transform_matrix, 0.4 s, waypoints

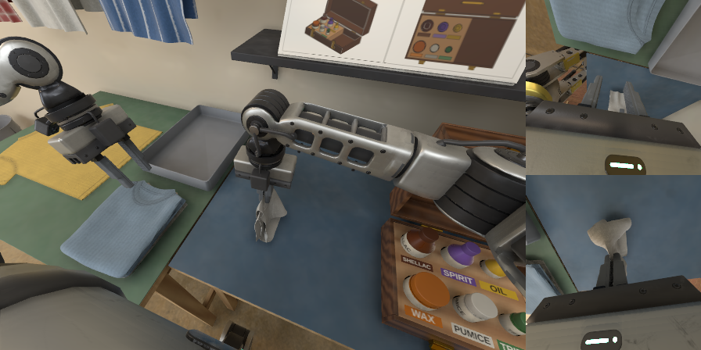R 375 116 118, 0 0 -100, 6 -100 0, 3. L 288 366 191, -1 -34 -94, 100 0 -1, 39. Base. Head 20 48. Camera 114 27 496, 63 23 -74, 34 -94 0
right matrix: 0.998 0.057 -0.001 0.375 0.057 -0.998 -0.002 0.116 -0.001 0.002 -1.000 0.118; gripper: 0.003
left matrix: -0.003 1.000 -0.007 0.288 0.941 0.001 -0.337 0.366 -0.337 -0.007 -0.941 0.191; gripper: 0.039
base: 0.000 0.000 0.000
head: 0.349 0.836

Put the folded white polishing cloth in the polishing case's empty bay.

right matrix: 0.998 0.059 0.000 0.374 0.059 -0.998 -0.001 0.117 0.000 0.001 -1.000 0.160; gripper: 0.005
left matrix: -0.003 1.000 -0.005 0.288 0.946 0.001 -0.323 0.366 -0.323 -0.006 -0.946 0.191
